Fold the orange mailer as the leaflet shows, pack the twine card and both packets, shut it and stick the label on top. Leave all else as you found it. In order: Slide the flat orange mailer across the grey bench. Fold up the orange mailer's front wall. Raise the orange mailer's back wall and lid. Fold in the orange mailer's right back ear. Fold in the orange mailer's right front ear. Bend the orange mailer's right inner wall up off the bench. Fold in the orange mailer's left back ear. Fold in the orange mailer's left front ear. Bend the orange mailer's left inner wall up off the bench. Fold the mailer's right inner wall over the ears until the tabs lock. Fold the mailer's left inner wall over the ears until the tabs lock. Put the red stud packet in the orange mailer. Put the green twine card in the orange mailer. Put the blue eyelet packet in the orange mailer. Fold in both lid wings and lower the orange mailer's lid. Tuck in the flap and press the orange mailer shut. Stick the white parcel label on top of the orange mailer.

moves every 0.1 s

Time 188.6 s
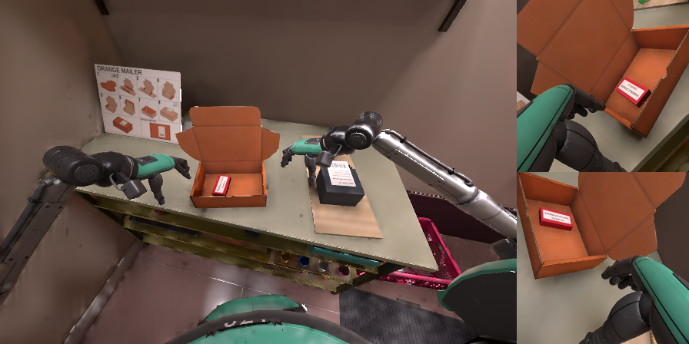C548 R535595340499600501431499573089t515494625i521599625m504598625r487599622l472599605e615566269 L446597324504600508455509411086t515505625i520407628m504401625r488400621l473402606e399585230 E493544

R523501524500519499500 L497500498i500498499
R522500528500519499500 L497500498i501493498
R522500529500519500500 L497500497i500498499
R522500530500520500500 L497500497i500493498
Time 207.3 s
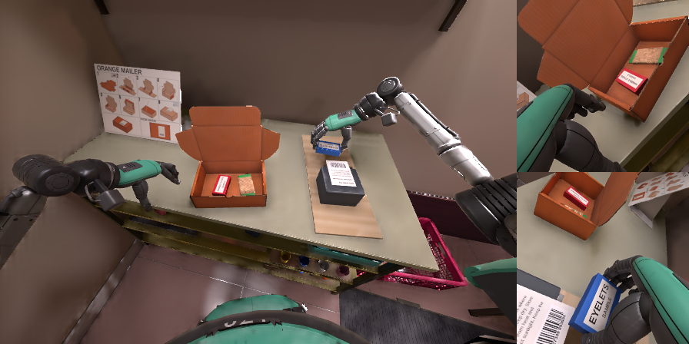C548 R562595368499600500402499520074t515502624i521591625m504591625r488590621l472588609e605560287 L440597319504600508455509411086t515505625i520407628m504401625r488400621l473402606e396583222 E493544

R457500471 Li501493498
R462499463e514504483 Li500498499
R466499458 Li500493498
R467500457500499501500 Li500498499
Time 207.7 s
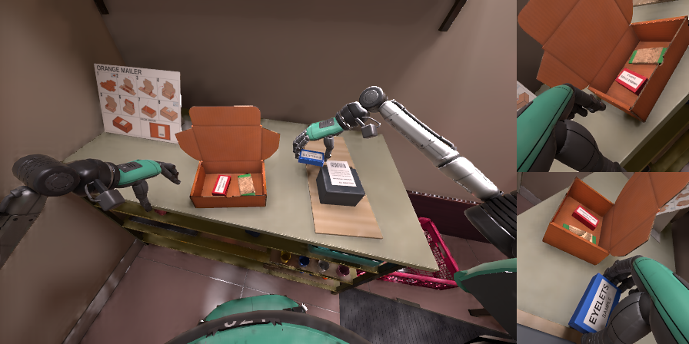C548 R546595354499600501402499519074t515502624i521591625m504591625r488590621l472588609e610562281 L440597319504600508455509411086t515505625i521407628m504401625r488400621l473402606e396583222 E493544

R466500459 Li500493498
R462500465499498500500 Li500498499
R456499475 Li501494498
R450499487 Li500498499
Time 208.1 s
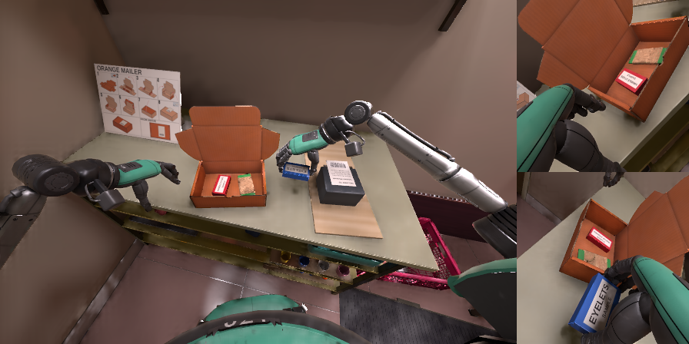C548 R530595340499600500401499517074t515502624i521591625m504591625r488590621l472588609e610564278 L440597319504600508455509411086t515505625i521407628m504401625r488400621l473402606e396583223 E493544

R448499499500499501500 Li500493498
R447500506 Li500498499
R447500509500499500500 Li501493498
R447500509500499500500 Li500498499
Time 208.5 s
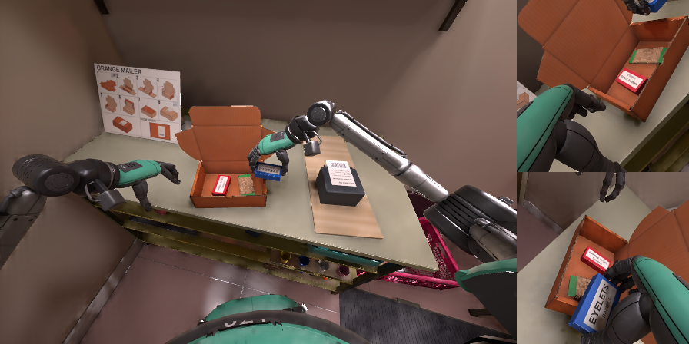C548 R509595341499600500401499516074t515502624i521591625m504591625r488590621l472588609e596569288 L440597319504600508455509411086t515505625i521408628m504401625r488400621l473402606e396583222 E493544

R447499509 Li500493498
R447500510501499501500 Li500498499
R448500510 Li500493498
R449503510501499500500 Li500498499
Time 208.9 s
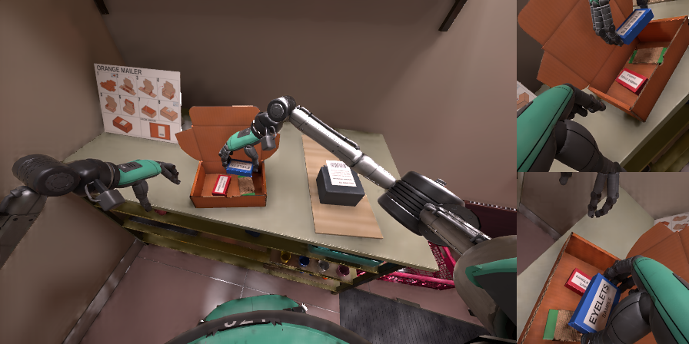C548 R487595344499600500401499514074t515502624i521591625m504591625r488590621l472588609e578570297 L440597319504600508455509411086t515505625i520408628m504401625r488400621l473402606e396583222 E493544

R454513509 Li501493498
R463521507 Li500498499
R480517504 Li501493498
Li500498499
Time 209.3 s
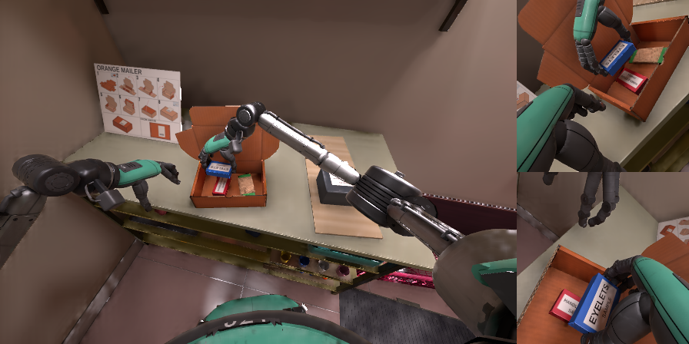C548 R472601347499600500401500514074t515502624i521591625m504591625r488590621l472588609e565570299 L440597319504600508455509411086t515505625i521407628m504401625r488400621l473402606e397583222 E493544

R502501501500500501500 Li500493498
Li500498499
Li500493498
R499503500501500500500 Li500498499
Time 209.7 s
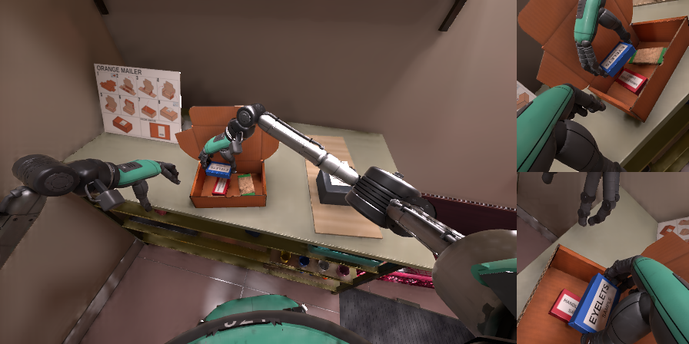C548 R472602347499600500401499514074t515502624i521591625m504591625r488590621l472588609e564570299 L440597319504600508455509411086t515505625i521407628m504401625r488400621l473402606e396583222 E493544

R499515500 Li500493498
R499527500e499506496 Li500498499
R499535500e499508495 Li501493498
R500533500 Li500498499
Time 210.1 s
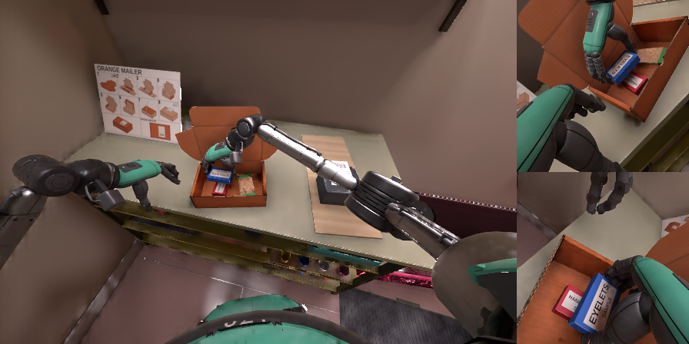C548 R472611347499600500401499513074t515502624i521591625m504591625r488590621l472588609e564572298 L440597319504600508455509411086t515505625i520407628m504401625r488400621l473402606e396583222 E493544

R500526499 Li501493498
R500514500 Li500498499
R500508500 Li500493498
R500504500 Li500498499
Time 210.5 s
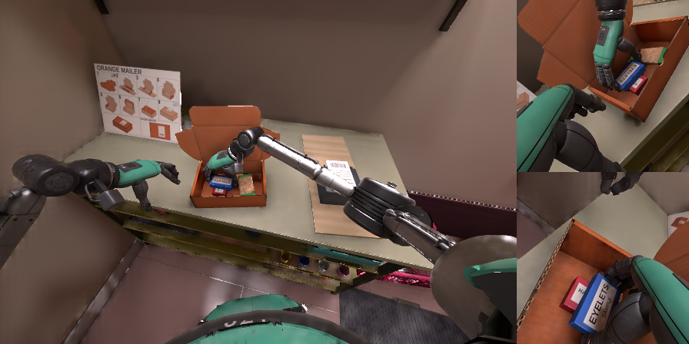C548 R472619347499600500401499514074t515502624i521591625m504591625r488590621l472588609e564575296 L440597319504600508455509411086t515505625i521407628m504401625r488400621l473402606e396583222 E493544

Li500493498
Li500498499
Li501493498
Li500498499
Rt499509501i500496501m500497500 Li500493498
Rt500502500i500499500m500499500r500499500 Li500498499
R500500500t500499500i500501500m500501500r500501500l500501500 Li501493498
Rt500499500i500501500m500502500r500502500 Li500498499
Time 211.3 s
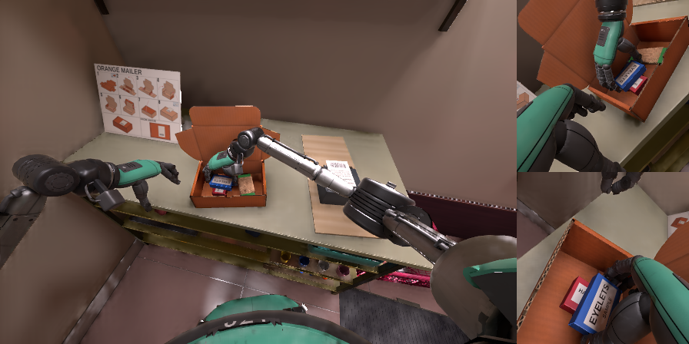C548 R472619347499600500401499514077t515500624i521592625m504592625r488591621l472589609e564575296 L440597319504600508455509411087t515505625i521407628m504401625r488400621l473402606e396583222 E493544

R500497500t500499500i500502500m500503500r500503500 Li500493498
R500490500t500498500i500503500m500503500r500503500l500503499 Li500498499
R501479499t500494500i500506500m500506500r500508500l500507498 Li501493498
R504464498t500490499i500508500m500511500r500512500l500514494 Li500498499
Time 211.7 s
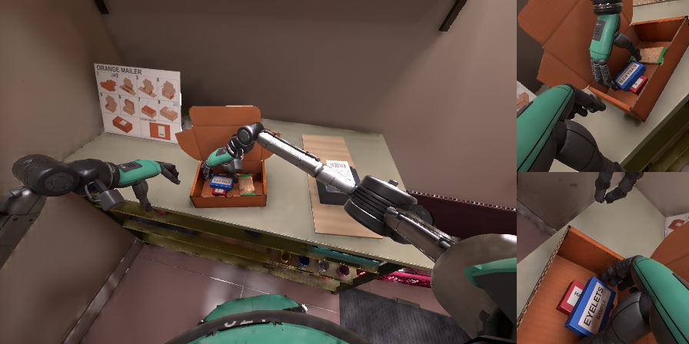C548 R472613347499600500401499514087t515496624i521598626m504597625r488597622l472594607e564574297 L440597319504600508455509411087t515505625i521407628m504401625r488400621l473402606e396583222 E493544

R510455495t500490499i500507500m500511500r500512500l499513494 Li500493498
R519453491i500506499 Li500498499
R527458487l500503498 Li500493498
R534463483i500503499 Li500498499
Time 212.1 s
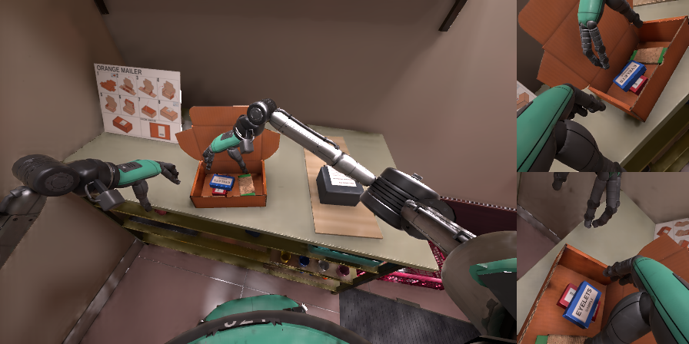C548 R480595343498600501401498514096t514487623i521605625m504606625r488607622l472604602e572570298 L440597319504600508455509411087t515505625i520407628m504401625r488400621l473402606e396583222 E493544

R534470483 Li501493498
R523482488 Li500498499
Rl500500501 Li501493498
Li500498499
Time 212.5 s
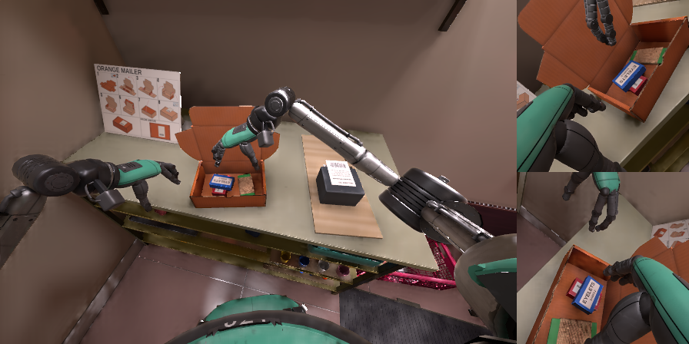C548 R488589339498600501401498514096t515487623i521606624m504606625r488607622l472605602e581568297 L440597319504600508455509411087t515505625i521407628m504401625r488400621l473402606e396583223 E493544

Li500493498
Li500498499
Li500493498
Rl499502499 Li500498499 B498502498
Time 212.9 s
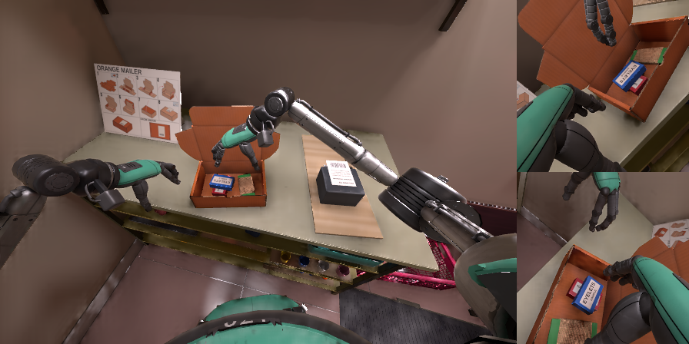C548 R488589339499600500401499514096t515487623i521606624m504606625r488607622l473602603e580568297 L440597319504600508455509411087t515505625i521407628m504401625r488400621l473402606e396583222 E493544

Li500493498 B494509493
Li500498499 B488518486
Li501493498 B483528480
Li500498499 B479534475
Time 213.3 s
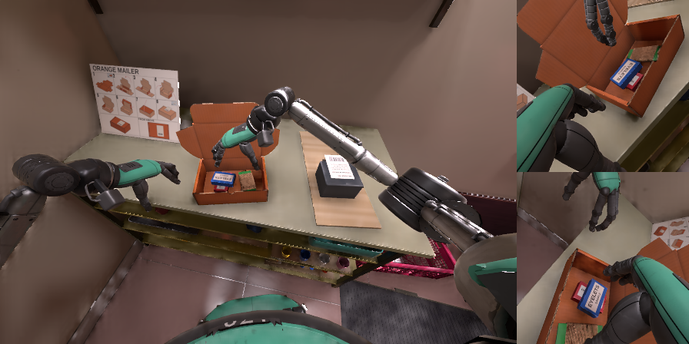C548 R488589339498600500401498514096t515487623i521606624m504606625r488607622l472604602e581568298 L440597319504600507455508411087t515505625i521407628m504401625r488400621l473402606e397583222 E493544

Li501493498 B476539471
Li500498499 B475539470
Li500493498 B477538471
Li500498499 B480534475
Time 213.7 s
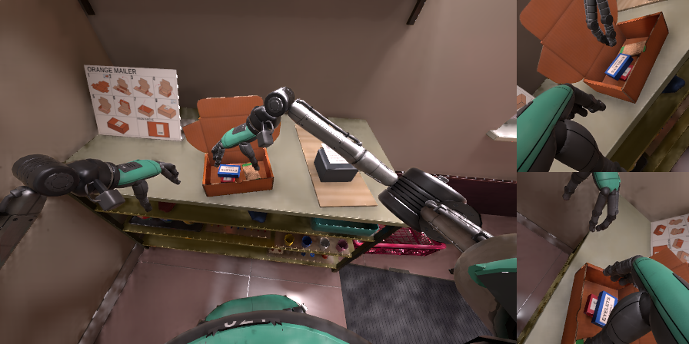C548 R488589339499600501401499513096t515487623i521606624m504606625r488607622l472604602e582568300 L440597319504600508455509411087t515505625i521407628m504401625r488400621l473402606e398583223 E493544

Li500493498 B483528479
Li500498499 B487519485
Li501493498 B493510492
Li500498499
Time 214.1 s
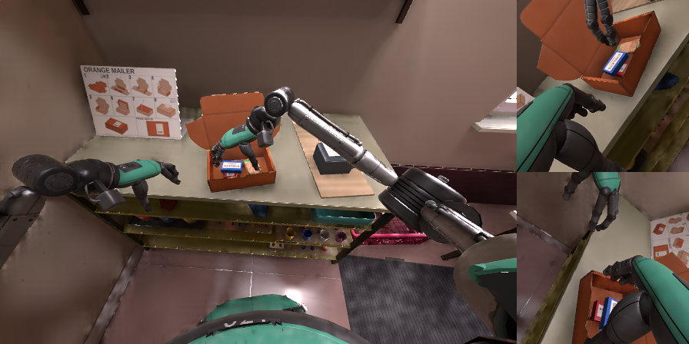C548 R488589339499600501401499513096t515487623i521606624m504606625r488607622l472604602e581568298 L440597319504600508455509411087t515505625i521407628m504401625r488400621l473402606e397583223 E493543

Li500493498
Li500498499
Li501493498
Li500498499
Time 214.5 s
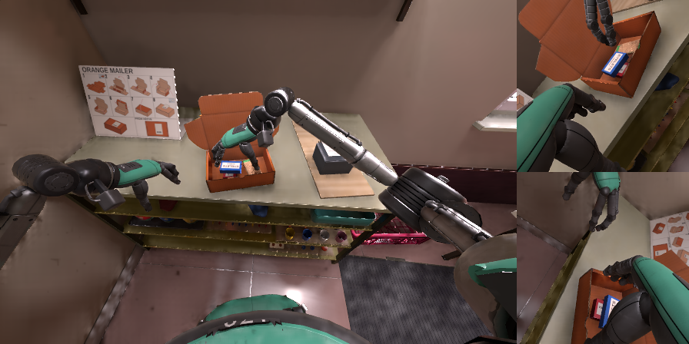C548 R488589339499600500401499514096t515487623i521606624m504606625r488607622l472604602e580568297 L440597319504600508455509411087t515505625i521407628m504401625r488400621l473402606e396583222 E493544

Li500494498
Li500498499
Li500493498
Li500498499
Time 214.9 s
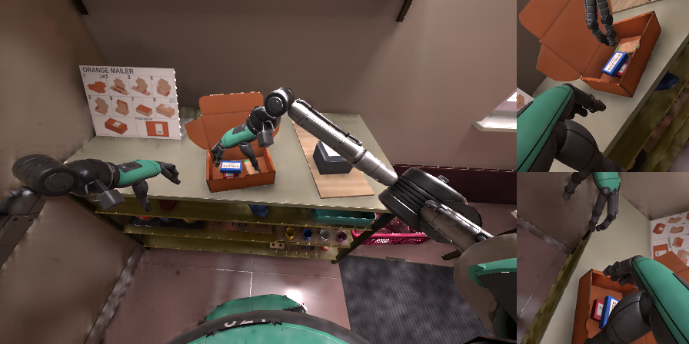C548 R488589339499600500401499514096t515487623i521606624m504606625r488607622l472604602e580568297 L440597319504600508455509411087t515505625i520407628m504401625r488400621l473402606e396583222 E493544

Li501493498
Li500498499
R500498500 L500499500i501493498
Re500505503 L500498500i500498499e498506504
Re499509506 Li500493498e496510506
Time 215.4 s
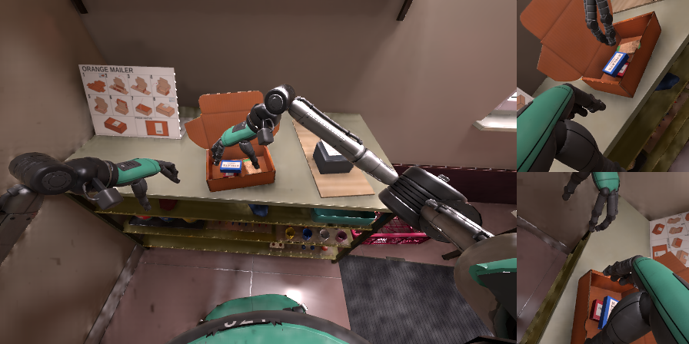C548 R488587339499600500401499514096t515487623i521606624m504606625r488607622l472604602e580567297 L440595319504600508455509411086t515505625i521407628m504401625r488400621l473402606e396581223 E493544

Re499514508 Li500498499e495514509
Re499513509 Li500493498e495515510
Re498515510 Li500498499e495517511
Re498515511 Li500493498e495516512
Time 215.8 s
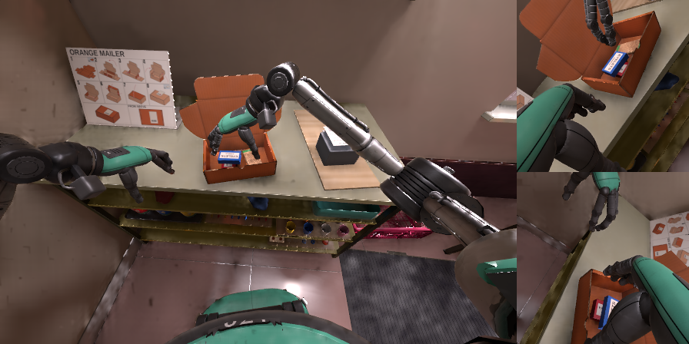C550 R489579336499600500401499514096t515487623i521606624m504606625r488607622l472604602e580564297 L440587315504600508455509411086t515505625i520407628m504401625r488400621l473402606e395579223 E493544

Re498514511 L500499499i500498499e494516512
Re498513510 Li501493498e495514512
R500499500e498511509 L500500500i500498499e496512510
R500500500e498508506 L500500500i501493498e497509508
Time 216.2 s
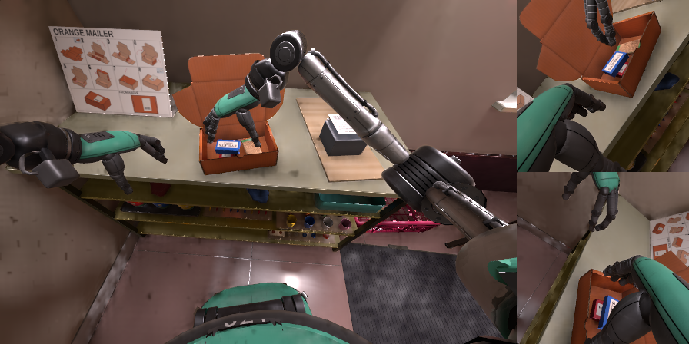C552 R489570332499600501401499514096t515487623i521606624m504606625r488607622l472604602e580561297 L441578312504600508455509411086t515505625i521407628m504401625r488400621l473402606e393576224 E493544

Re499505504 Li500498499e498506505
Li500493498
Li500498499
Li500493498
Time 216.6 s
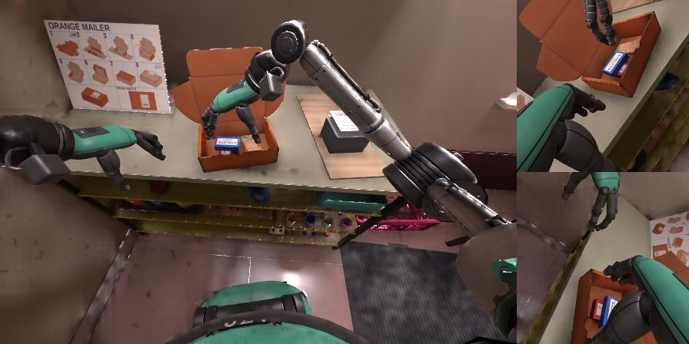C552 R489568332499600501401499514096t515487623i521606624m504606625r488607622l472604602e580561298 L441576311504600508455509411086t515505625i520407628m504401625r488400621l473402606e393576225 E493544

Li500498499
Li501493498
R502500502501499500500t500509502i500496501m500496500r500496500l500497502 L501500502501502501500t500497500i501493498m500504500r500504500l500504502
R507500506503494500500t500515502i500491501m500490500r500490500l500493504 L503498508502509503500t500492500i500498498m500509500r500510500l500505502
R512499511505490499500t500516501i500488501m500488500r500488500l501491505 L504496514504516504500t500490500i500502498m500510500r500506500
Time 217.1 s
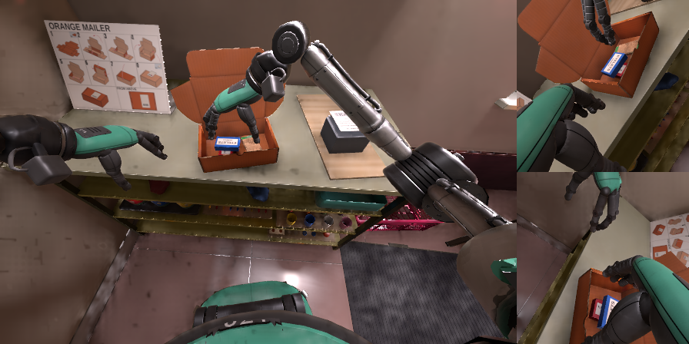C552 R490568333499600502401498510092t515495624i521601625m504602625r488602622l472602604e581561298 L441576313503600509450509414083t515502625i521404627m504405625r488405621l473405607e392576226 E493544

R515499514506488499500i500488500m500488500r500488500l501491504 L504496517504519505500t500497499m500505500r500505500l500503501
R516499514506488499500t500501500i500499500m500499500r500494500 L505496517504519505500t500498500i500505499m500503500r500503500l500503501
R516499513506487499500t500501500i500499500m500499500r500499500l500498501 L505496516505519505500t500498500i500503500
R516499513506487499500i500497500m500496500r500497500l500499501 L505496516505519505500i500499500
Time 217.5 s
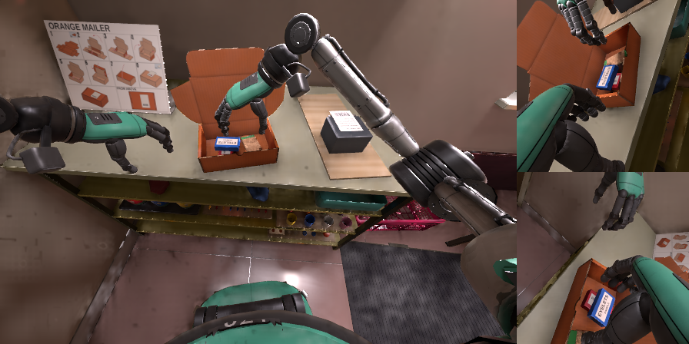C552 R496568338499599511400500493076t515503625i521594626m504594625r488592622l473593608e582559298 L443575320498599514429509431071t515497625i521410626m504411625r488410621l473409608e392573235 E493544

R516499513506488500500t500507500i500496500m500497500l500498501 L504496516505519505500t500501500i500499500
R516499514506488500500t501510500i500496500m500498500 L504495516505519505500t501500500
R516499514506488499500t501500500m500498500 L505495516505519505500t500495500i500504500m500502500
R515499513506487499500t500497500i500499500 L505496517505519505500t500489500i500506500m500503500
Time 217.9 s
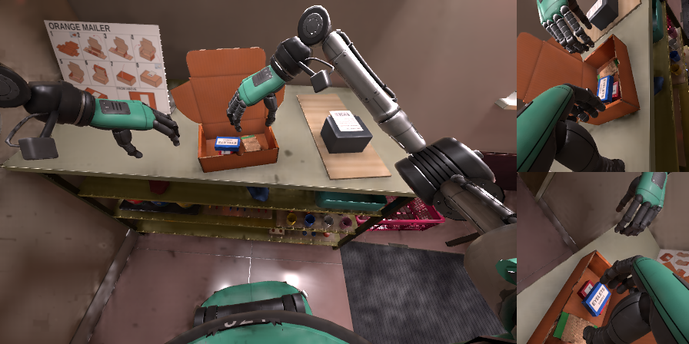C552 R503568344497598519403502476064t515511625i521589625m504590625r488589622l473591608e584558298 L444573327496597522412507453069t515495625i521410626m504412625r488411621l473409608e393571243 E493544

R515499513506487499500 L504496516504519505500t500501500i500499500m499500500
R515499513507488499500 L504496516504519505500t500503500i500499500m500499500l500501501
R516499513507488499500t500499500 L504496516505519505500
R516499513506488499500 L504496516505519505500
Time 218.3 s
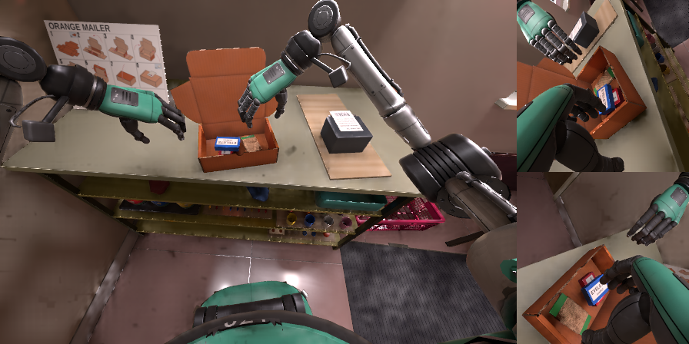C552 R509567350494596527409506459067t515506625i521588625m504589625r488589622l473591609e585556298 L446572334495596529402502478067t515494625i521411626m504412625r488411621l473410609e397569253 E493544

R516499514506488499500 L504496516505519505500l500499500
R516498514506488499500 L504495516505519505500
R516499513506488499500 L504496516505519505500
R516499513506488499500 L504496516504519505500
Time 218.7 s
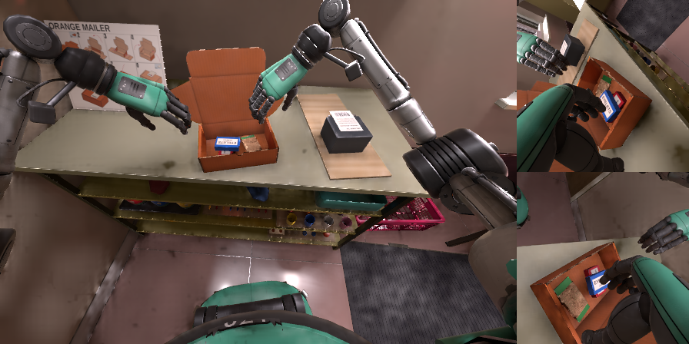C552 R515567356490594534417511445068t515506625i521588625m504589625r488589622l473591609e586554299 L447570341497593536400495505067t515494625i521411626m504412625r488411621l473409609e400566261 E493544

R516499513506487499500 L504496516504519505500
R516499514506487499500 L504495516505519505500
R515499515506488499500 L504495516505519505500
R514499518506489499500 L504496518505518505500
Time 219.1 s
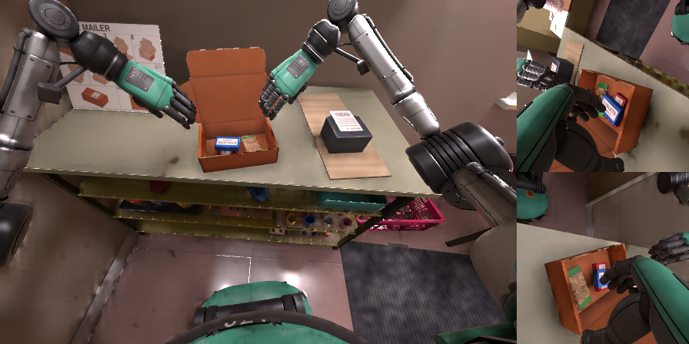C552 R521566362484591539429517432068t515506625i521588625m504589625r488589622l473591609e585551300 L449568348501591542406487531067t515494625i521411626m504412625r488411621l473410609e405561270 E493544

R509499526505491499500 L502496524505518505500
R503500534504493500500 L500497532504516504500
R497500539 L496498544502510502500
R495500535 L494499546501504501500
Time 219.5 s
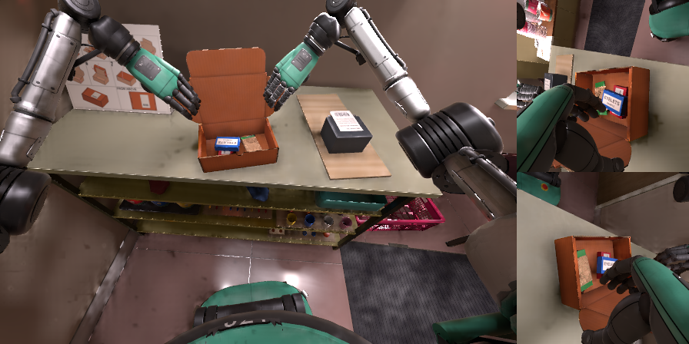C552 R523566375480589542436521426068t515506625i521588625m504588625r488589622l473591609e577544305 L449567361505589546415480549067t515494625i521411626m504412625r488411621l473410609e413552280 E493544

R496499520 L495499529
hold
R500499499
L500499499
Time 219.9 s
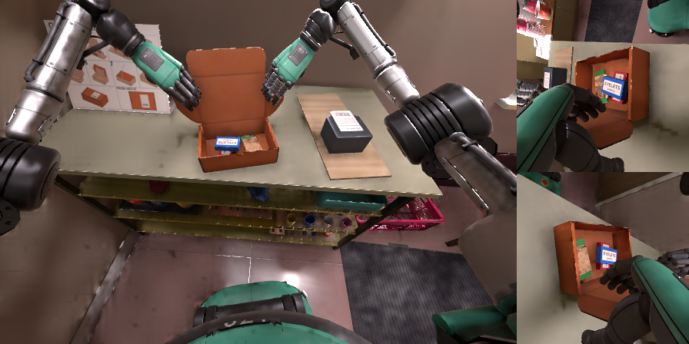C552 R522566380480588542436521426068t515506625i521588625m504588625r488589622l473591609e571540306 L447567368505588546416479550067t515494625i521411626m504412625r488411621l473410609e418546285 E493544

hold
hold
hold
hold
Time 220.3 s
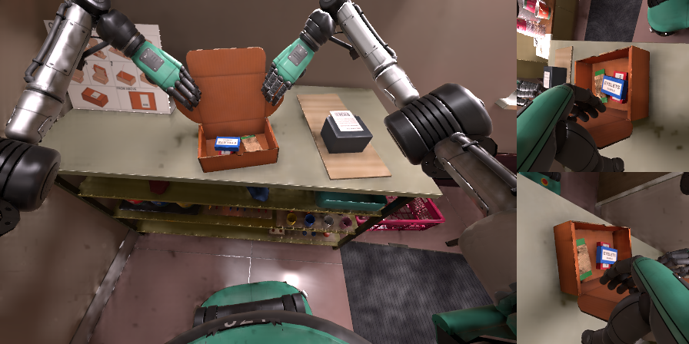C552 R522566380480588542436521426068t515506625i521588625m504588625r488589622l473591609e571540306 L447567368505588547416479549067t515494625i521411626m504412625r488411621l473410609e418546284 E493544

L501499499
L501499499
hold
hold
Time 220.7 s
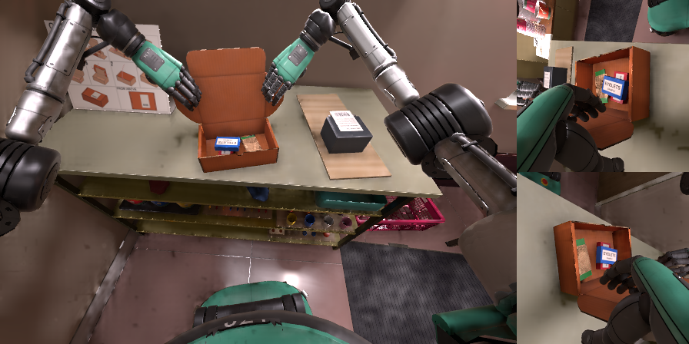C552 R522566380480588542436521426068t515506625i521588625m504588625r488589622l473591609e571540306 L447567368505588547416478549067t515494625i521411626m504412625r488411621l473410609e418546284 E493544

R492499501500498500500i500499500m500499500r500499500l500499500 L506499502500502500500m500501500r500501500l500501500
R485498501500496500500t500504500i500495500m500495500r500495500l500495501 L512499504500503500500t500497500i500504500m500505500r500505500l500505500
R482498501l500495501 L514499505l500504500
R487498502500500500500i500495500m500495500r500495500l499494500 L511500503500499500500i500504500m500505500r500505500l499501499
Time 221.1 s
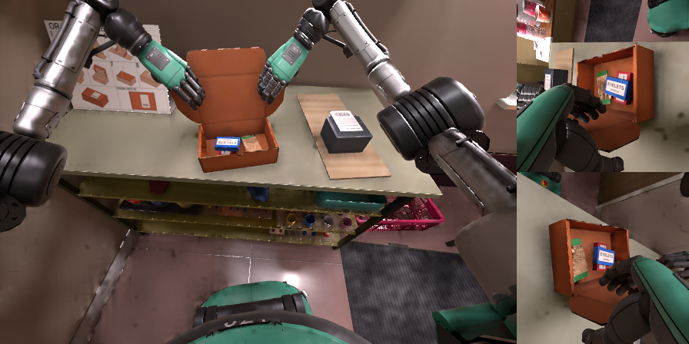C552 R517566381479589541439521424062t515508625i521585625m504585625r488585622l473587609e567538307 L451567369506588546417479552062t515492625i521414626m504416625r488415621l473416611e421545286 E493544

R493499502501502500500t500503500i500495500m500495500r500495500 L507498501500496500500t500497500i500504500m500505500r500505500l499498499
R498498501501503500500t500504500i500495500m500495500r500495500l500497500 L502498498500494500500t500497500i500504500m500505500r500505500l499497498
R501499499500504500500i500495500m500495500r500495500l500495500 L499498495500491500500t500497500i500504500m500505500r500505500l499493498
R501499498500506500500t500504500i500495500m500495500r500495500l500495500 L499499493500488500500t500497500i500504500m500505500r500505500l499492498
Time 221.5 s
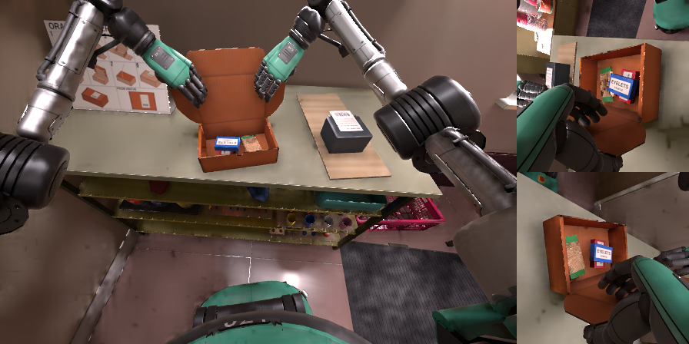C552 R515565381481588543436521426052t515512625i521579625m504579625r488579622l473582609e566538307 L452566369502588547413479545054t515489625i521419626m504422626r488420621l473417611e420547285 E493544

R501499495501510501500t500504500i500495500m500495500r500495500l500501500 L501499492501486500500t500501500i500505500m500505500r500505500
R501499492501514502500t500499500i500495500m500495500r500495500 L503499491502485499500i500505500m500505500r500505500
R500498491501515503500i500495500m500495500r500495500l500502500e525516492 L504499492503485498500i500506500m500505500r499500500
R499498492502515505500i500495500m500495500r500495500 L504498493504485496500i500506500m500505500
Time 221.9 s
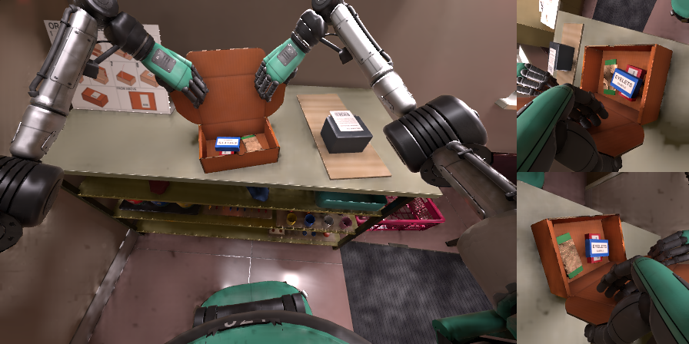C552 R516565379486587546424521439045t514513625i521573626m504573625r488574622l473583609e574544305 L453566366494587548406479526049t514490625i521425626m504428626r488423622l472410609e415553281 E493544

R497498492502514506500i500494500m500495500r500495500 L505498494504485495500i500506500m500505500r499499500
R496498492501514507500i500494500m500495500r500495500 L506499495504485494500i500506500m500505500
R495497493501514508500i500494500m500495500r499495500 L507498496504486494500i500506500m500505500
R494498493502514508500i500494500m500495500r499495500 L507498496505486494500i500506500m500505500
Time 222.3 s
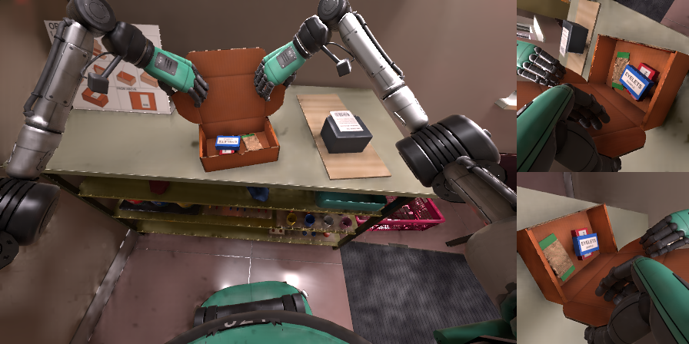C552 R514564376488585551412515455040t513511624i521566626m504567625r488568622l474583609e581550301 L456565364490585552401485506043t512491624i521432626m504434626r488422622l474410609e412559276 E493544

R494499494503513507500i500494500m500495500r500494500 L507499497505486494500i500506500m500506500
R494499495503512506500i500494500m500495500r500494500 L506499498505487495500i500506500m500506500
R495499497503511505500i500494500m500495500r500494500 L505499499505489496500t503500500i500506500m500506500
R496499498503510505500i500494500m500495500r500494500 L504499500504490496500i500507500m500506500
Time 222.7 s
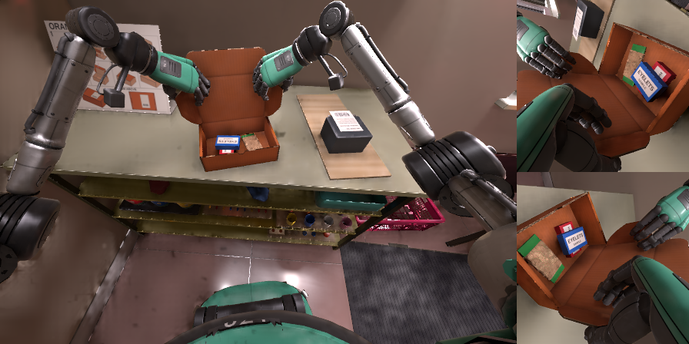C552 R512564374490582556405508471034t513511625i521558626m504561625r488561622l474583609e586555298 L458565363487582555401492488036t512491624i521440626m504441626r488422622l475410609e411564272 E493544

R497499498501509504500i500494500m500495500r500494500 L504500499503491496500i500507500m500506500
R498499498500508503500i500494500m500495500r500494500 L503499499502491497500i500507499m500506499
R498499498500508502500m500495500r500494500 L502499499501491498500t503492500i500504498m500502499r500501500
R498499498500508502500m500495500r500495500 L502499500501492498500t504476497i500509495m500504497r500503500
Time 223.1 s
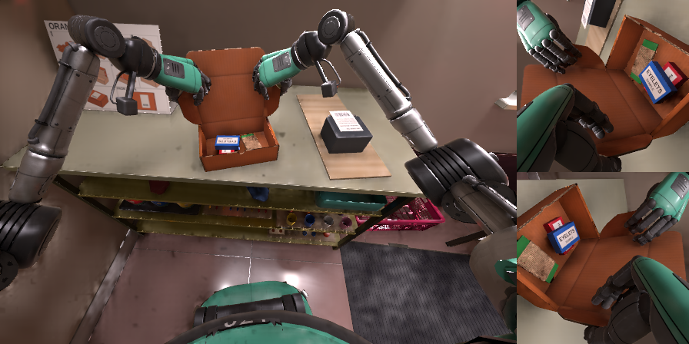C552 R511563374493581558402504483028t514511625i521552626m504554626r488554622l473583609e588557297 L459565363483581556403496477028t513491624i521448625m504448625r488422622l475410609e410566271 E493544

R497500498500507501500t502518498i499492497m500497498r500494499l499499500 L504499500501493499500t505463492i499514493m500506496r500504499l498501501
R496500499500506500500t503533493i499485493m500495496l499498500 L504500500500493500500t504464490i499515493m500507496r500505499
R496500499500505500500t504542488i498481490m500493495l500498500 L505500500500494500500t503471490i499512496m500509497r500505499
R496500499500504500500i498488493m500495497r501495498l500497500 L504500500500496500500i499515494m501509498l499502501
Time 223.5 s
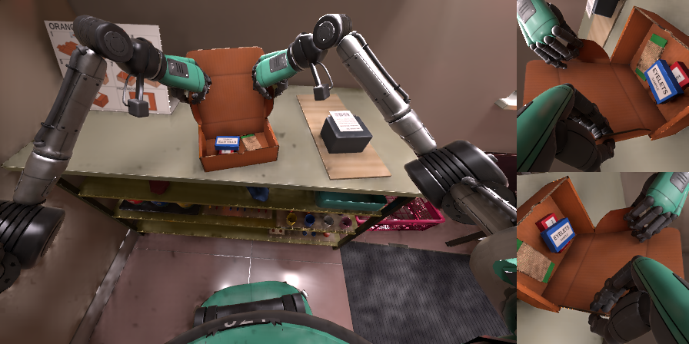C552 R510563373497582558400503491000t516529622i522541622m504548622r487550622l472581609e588558296 L460565363479581555405497468000t515468622i520456621m504453622r488428621l474411609e411567271 E493544

Rt502525491i497489494m501493498r501494497 Lt504476491i499517493m501510498r500503500l499502501
Rt502519494i498489495m501495500 Lt504473489r500503500
Rt502522492i498486493m500494499l500498500 L500501501t504470487r500503500l499499500
Rt503526490i498485491r501494497l500498500 Lt505468486r500503500
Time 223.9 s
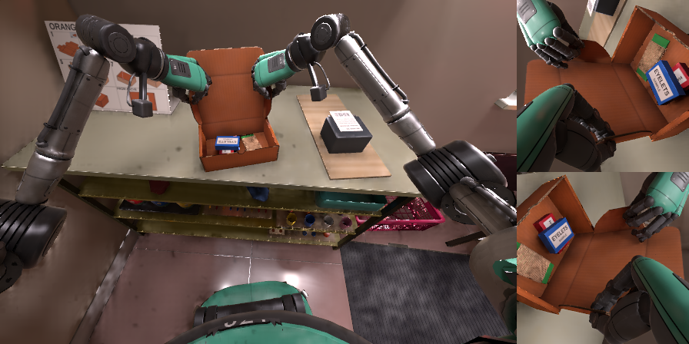C552 R510563373498582558400503493000t515529623i520541622m505546623r487549622l473579609e587558297 L461564363478581555406497467000t515470623i520459622m507456624r488431621l474413610e411567271 E493544

Rt503529488i498485491m500494497l500497500 Lr500503500
Rt504533486i498486492m501491496r501495498
R501500501m502491496l500498500 Lm499507496r500503500
R501501502l500498500
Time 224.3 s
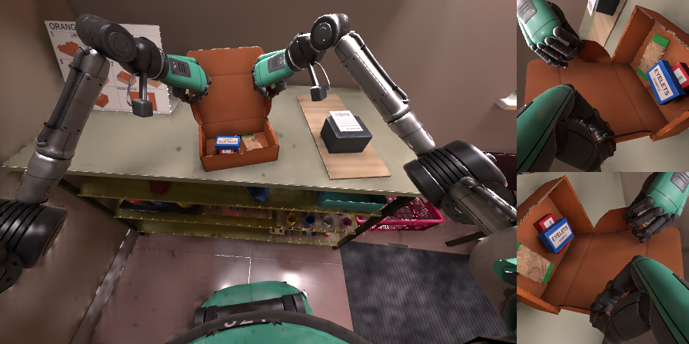C552 R510563373498582558400503493000t515530623i520541622m505545624r487549622l473576609e587558297 L461564364478581555406497467000t515470623i520459622m506456624r488435621l473412609e411567271 E493544

hold
R501501501m502490495l500498500 Lr500503500
hold
hold
R500503496504501501500t505533486m502490494l500498500 L503503497504499501500r500503499
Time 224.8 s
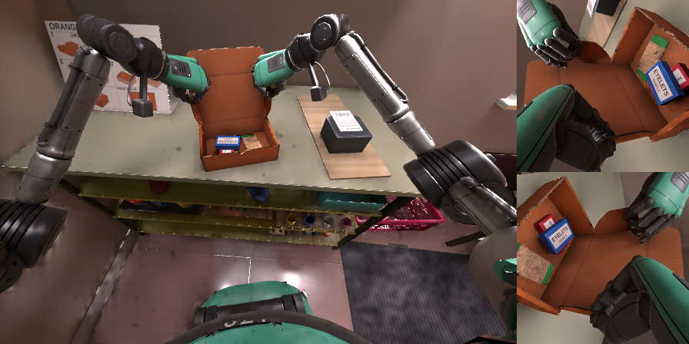C552 R510563373498581558400503493000t514530623i520541622m503545624r487548621l473574609e587558297 L461564363478581555406497467000t514470623i520459622m503455624r488438621l473412609e412567271 E493544

R498506491509501502500 L506505493508499502500
R497510485514501503500 L509509489513499503500
R497513482517500504500i498485491r501497499l500498500 L510512487517499504500
R499516481519500505500 L509514485519500505500
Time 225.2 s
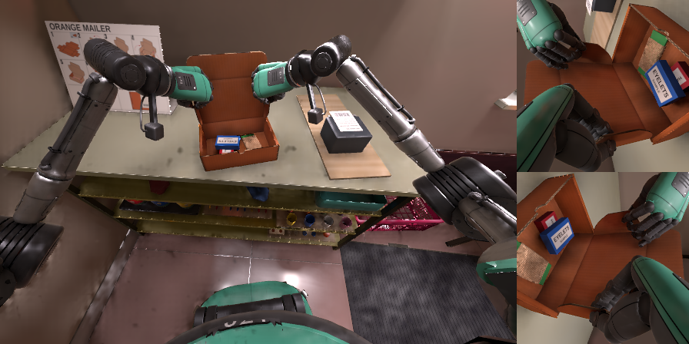C552 R509566369496570571400500494000t516531623i520542623m505544624r488546620l473572609e594564290 L464567360475570567406499465000t515470623i520458622m503457624r488440620l474412610e409572265 E493544

R501516483518500505500i498483490m501491494r500500501l500498500 L507514486518500505500i498515491r500501500l498499500
R501511488511500503500 L504510492512500503500
R500506495r500497499l500498500
L501502501i498516490r500501500l496499500
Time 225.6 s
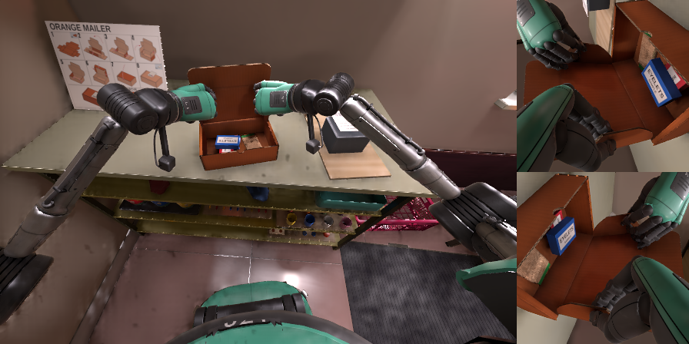C552 R510569365493557582400497494000t516531623i520543623m504544624r488545621l473570609e601569282 L466569356472556578406501466000t515470623i520458623m503457624r488440620l475412610e406577256 E493544

R499502500500499500500
Rl500498500
hold
R500504499501500501500 L501502501500500500500
